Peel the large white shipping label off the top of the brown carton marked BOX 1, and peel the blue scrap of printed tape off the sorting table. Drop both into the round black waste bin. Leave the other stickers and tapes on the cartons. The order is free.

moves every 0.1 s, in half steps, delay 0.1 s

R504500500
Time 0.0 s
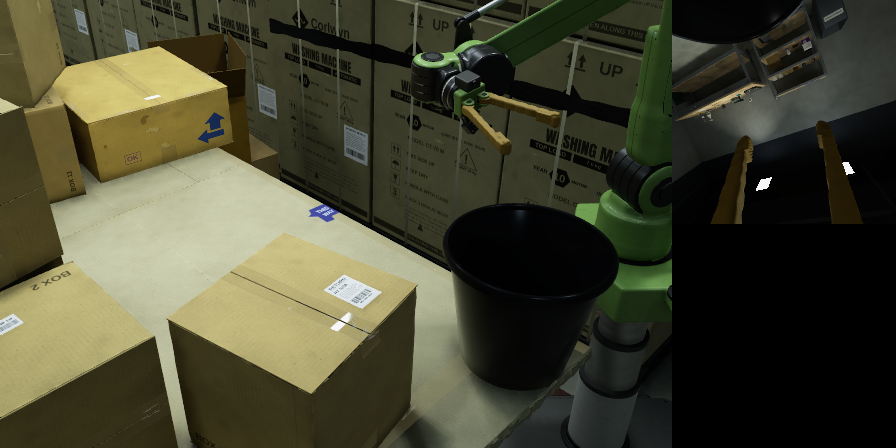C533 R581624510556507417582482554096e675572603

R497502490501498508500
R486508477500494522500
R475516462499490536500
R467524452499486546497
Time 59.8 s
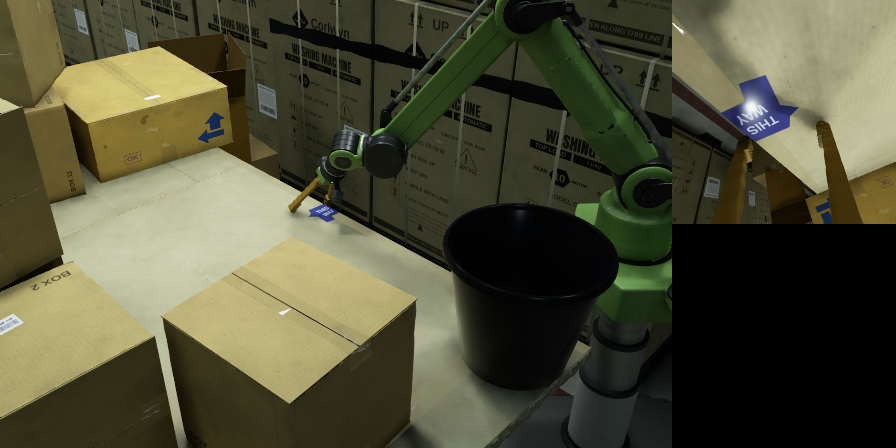C533 R477749662461584538416485448096e604600619

R500496498
R498496496
R498498494
R498498494
R498498496
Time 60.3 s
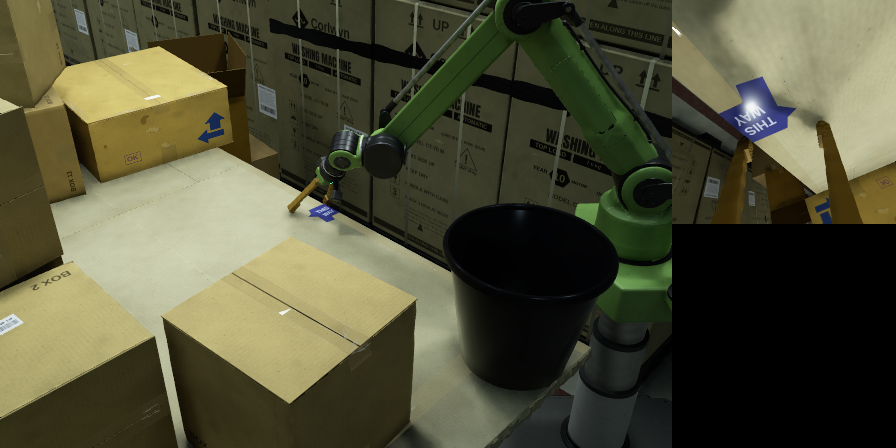C533 R476748662461584538416485448096e603600619

R502498500
hold
hold
hold
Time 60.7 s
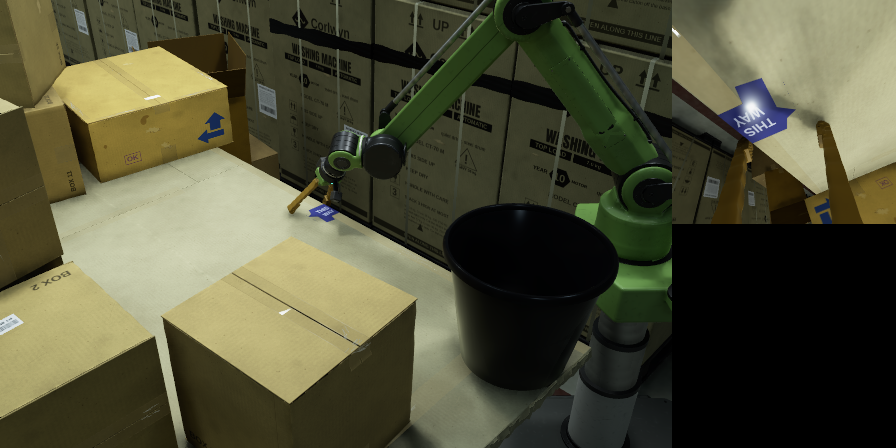C533 R476749662461584538416485448096e603600619

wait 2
R500496500
R493494492
R489494489
R487492485
R489490487
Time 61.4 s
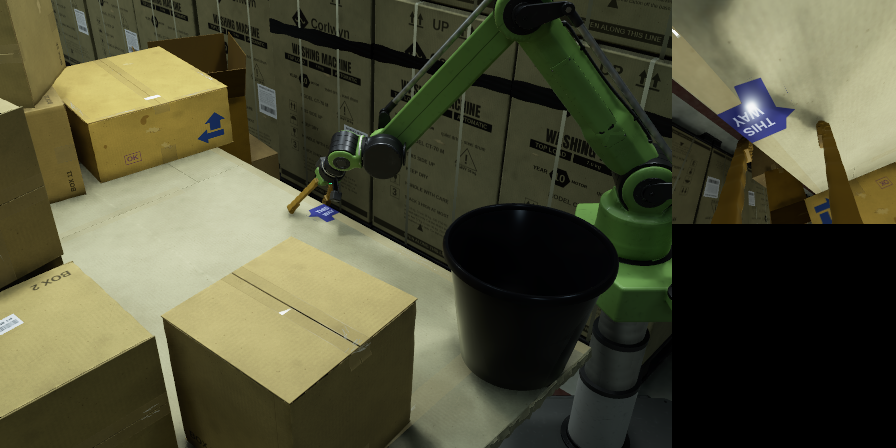C533 R476748662461584538416485448096e603600619

hold
R489492489
hold
hold
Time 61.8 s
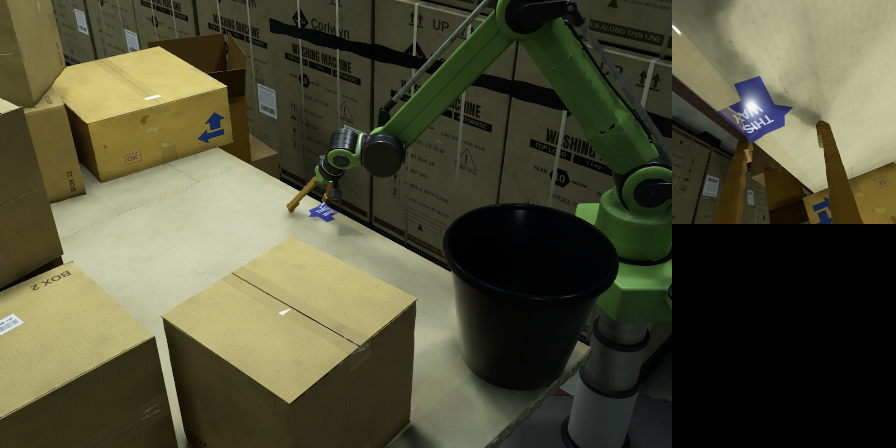C533 R476747661461584538417486447096e604600618

R491500491
R491496491496502502500
R491492491494502502500
R491490487496498500500
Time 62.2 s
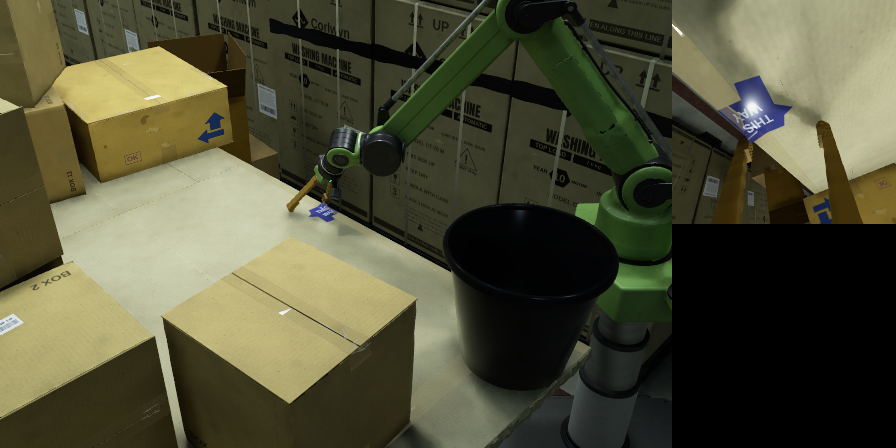C533 R476747661462584537416485447096e604599618

R491488485502494498500
R489486481504490496500
R486486477506488494500
R484486473505488492500
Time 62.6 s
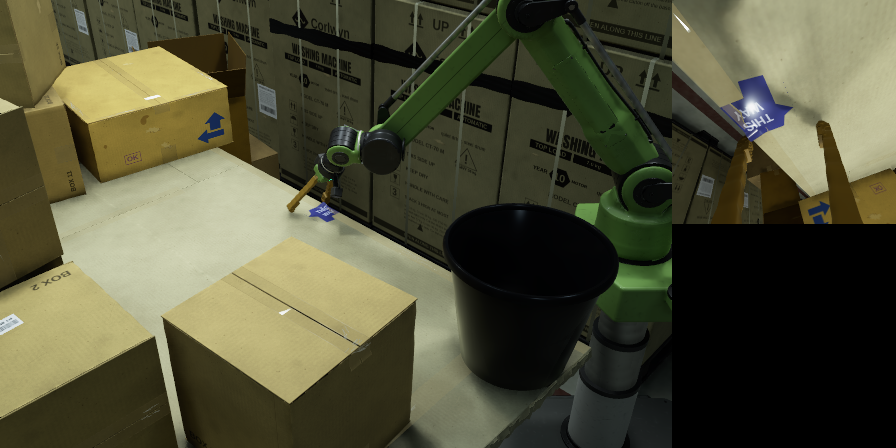C533 R476746660462585536419488442096e605599618

R486496473504488494487
R495504480502490496500
R514500495502494498474
R518498497500496498500
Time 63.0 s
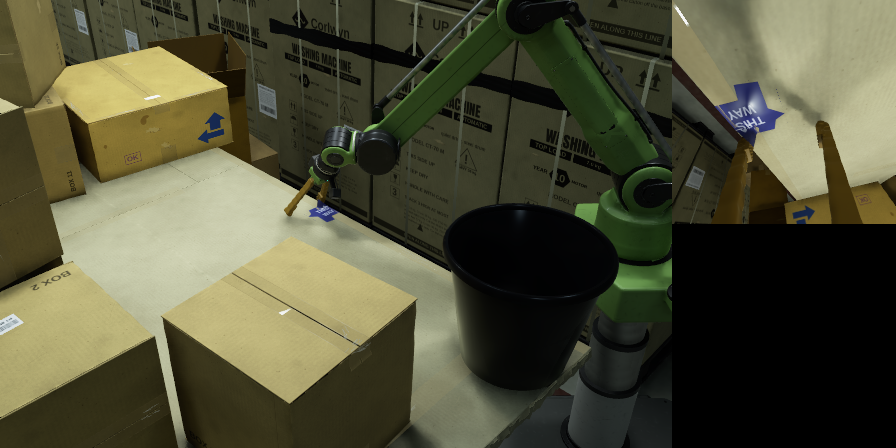C533 R474745657463586536424495435091e604599617

R516500497500496498469
R516498501502496498500
R516498501502496498473
R514498503500496496500
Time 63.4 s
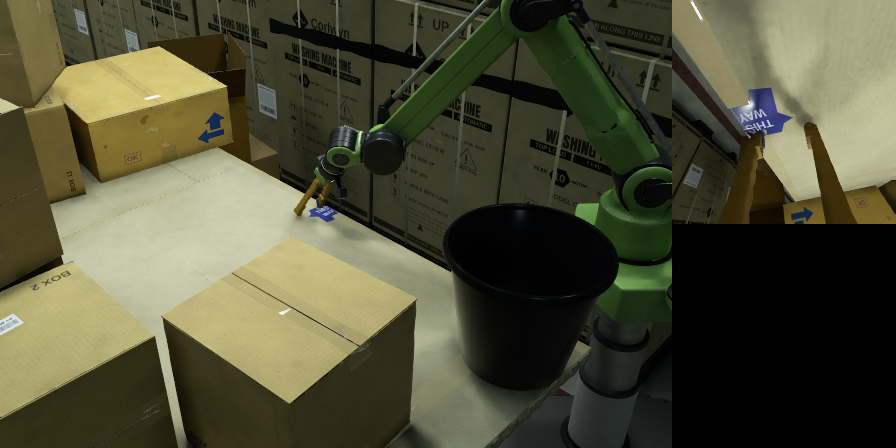C533 R478745656464586536426497433057e606598616

R514498505500498498478
R514498505500498498500
R514498505502498498481
R513498507
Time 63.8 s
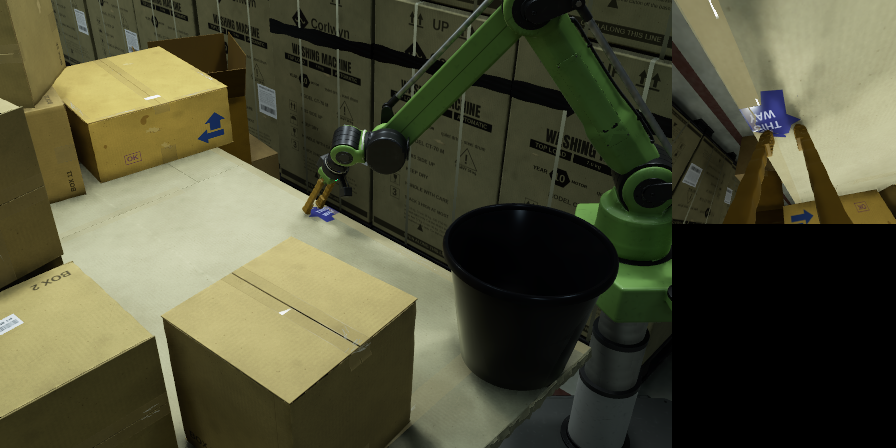C533 R480746657465587535428498431029e607597617

R513496509500500500483
R511498509
R515500513500500500483
R519502517
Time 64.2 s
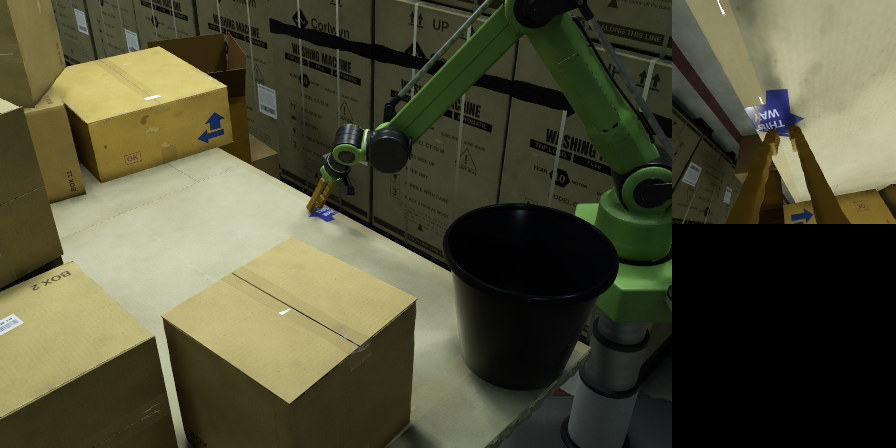C533 R481745657464586535428498431012e608596617

R522504521
R509510507
hold
hold
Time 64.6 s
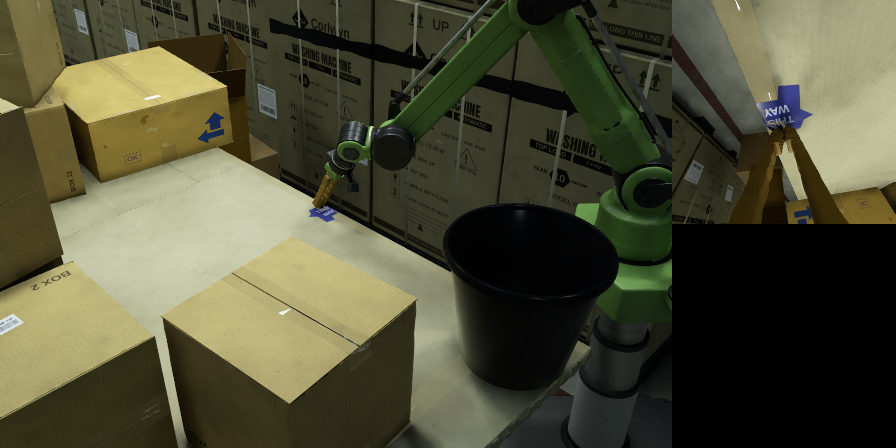C533 R484744660464586536428499431000e610595618

R502510496
R503510490
R509504485
R515496481
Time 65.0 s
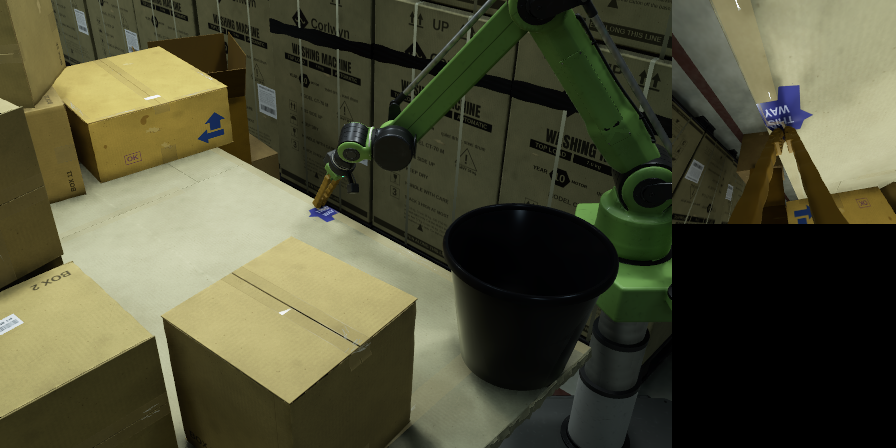C533 R484744660464586536428499431000e610595618

R519490479
R520484476
R522476474
R522474476
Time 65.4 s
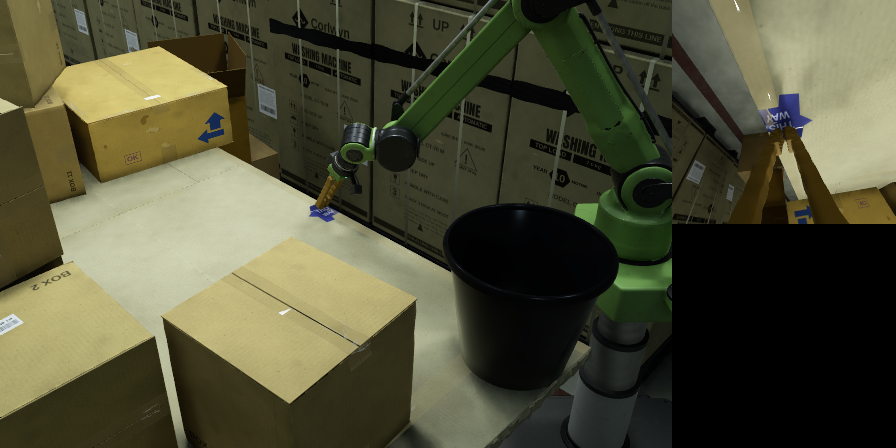C533 R487743657464586536428499431000e612594616

R519480481498500498500
R513484485
R513478485
R515480485
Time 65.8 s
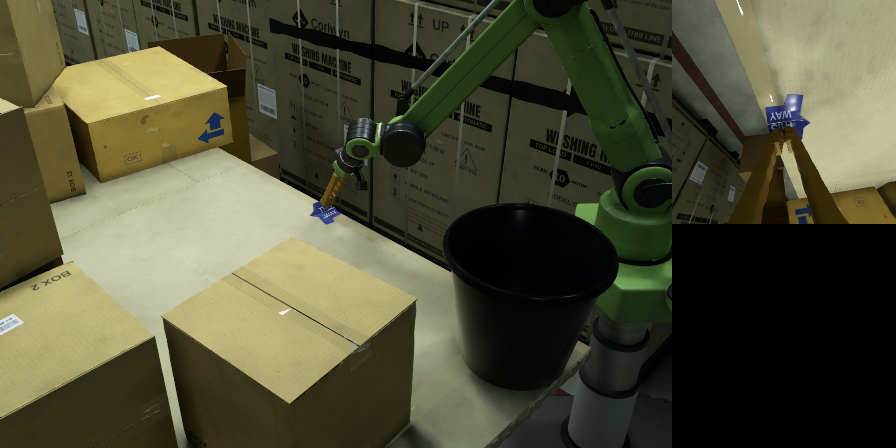C533 R490739653465587535428499431000e616590615

R513482487
R515482487
R517482487
R515482487
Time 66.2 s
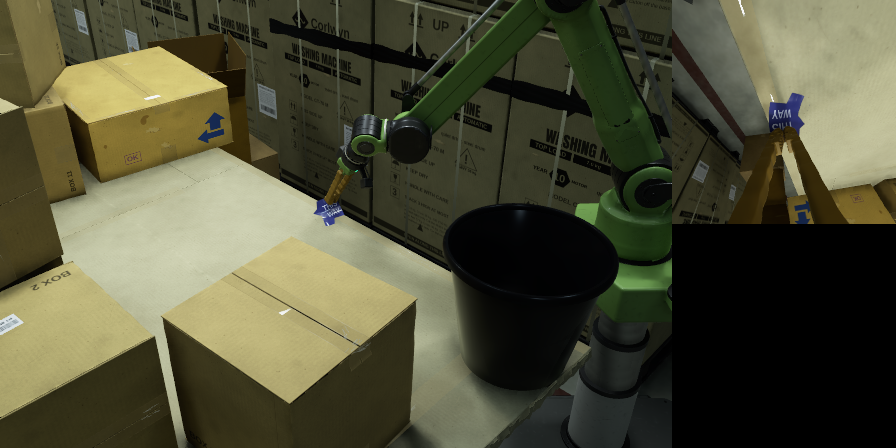C533 R493735650465587535428499431000e621588613

R513482487
R515480487
R513480487
R513478487
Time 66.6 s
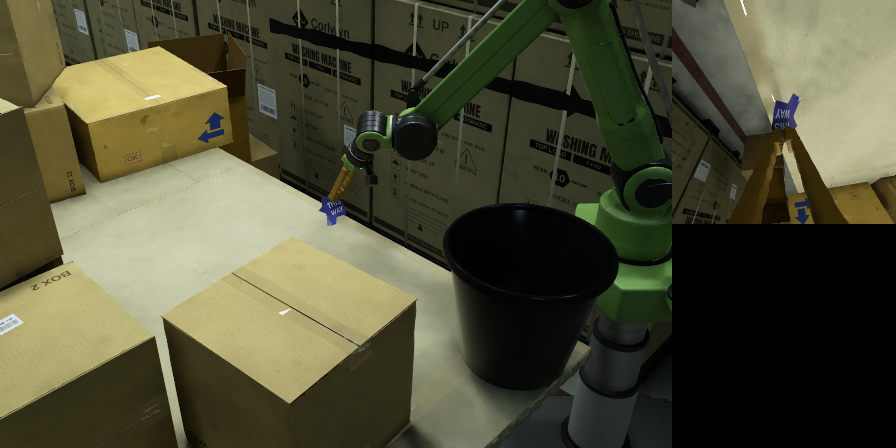C533 R496732647465587535428499431000e625585611

R513468487
R515458487
R515450487
R513444489
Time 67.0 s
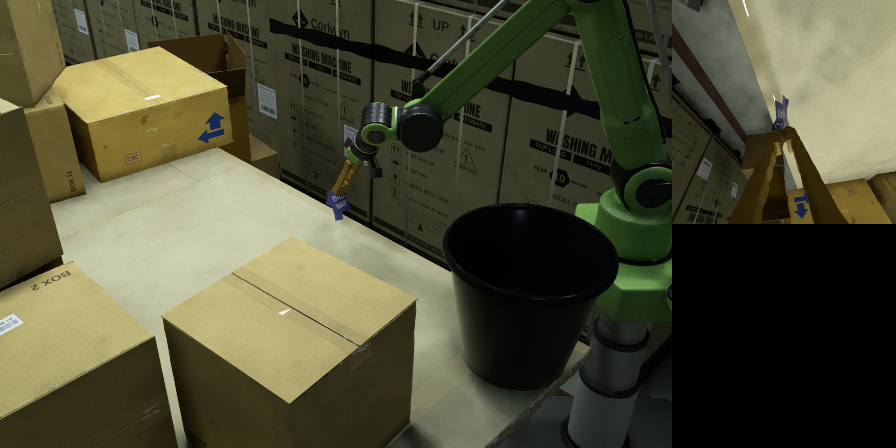C533 R499724644465587535428499431000e631582610

R511446491
R510454493
R504472498
hold
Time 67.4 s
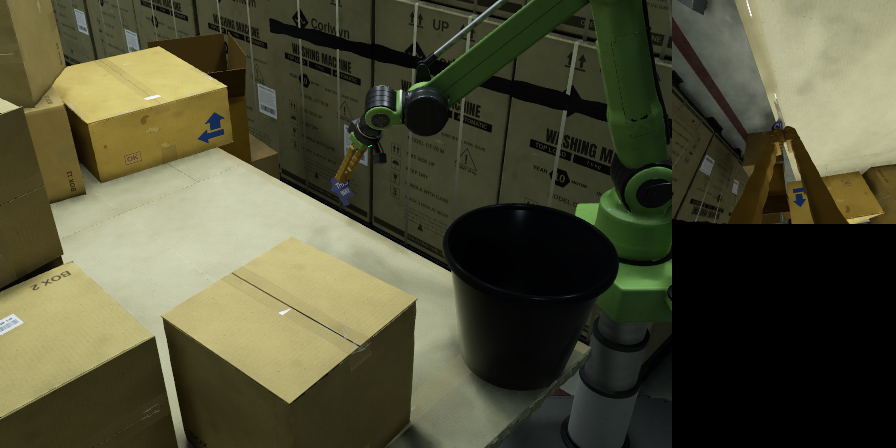C533 R500714642465587535428499431000e640578608

hold
hold
R513480479498496500500
R523460456498492498500
